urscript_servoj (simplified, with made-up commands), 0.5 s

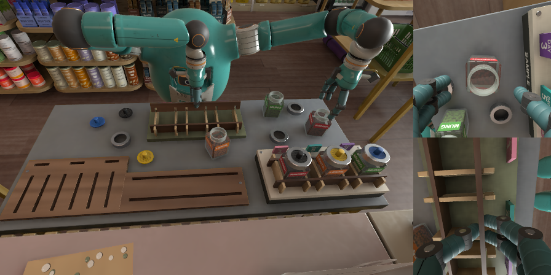R joints 138 46 -81 116 118 -83 -81, 341 6 86, 3 0 -100, -100 2 -3, 0, tips 0 -9 144, 12 8 146, -12 8 146. L joints 128 104 -86 99 -70 104 9, 426 438 128, 1 -1 -100, 97 -26 1, 82, tips 0 51 145, 12 -49 147, -12 -49 147. Torso joints 418. Base. Camera 916 -33 595, -63 9 -77, 10 99 4
right: servoj([2.4158, 0.8113, -1.4086, 2.0194, 2.0570, -1.4531, -1.4192])
right: rq_move(255)
right: set_thumb([0.000, -0.009, 0.144])
right: set_index([0.012, 0.008, 0.146])
right: set_middle([-0.012, 0.008, 0.146])
left: servoj([2.2308, 1.8235, -1.4938, 1.7355, -1.2171, 1.8141, 0.1609])
left: rq_move(89)
left: set_thumb([0.000, 0.051, 0.145])
left: set_index([0.012, -0.049, 0.147])
left: set_middle([-0.012, -0.049, 0.147])
set_torso([0.418])
set_base([0.000, 0.000, 0.0000])

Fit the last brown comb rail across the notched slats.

right: servoj([2.3827, 0.7997, -1.4271, 2.0490, 2.0105, -1.4216, -1.3943])
right: set_thumb([0.000, 0.018, 0.128])
right: set_index([0.012, -0.017, 0.132])
right: set_middle([-0.012, -0.016, 0.133])
left: rq_move(88)
left: set_thumb([0.000, 0.050, 0.146])
set_base([0.000, 0.000, 0.0002])
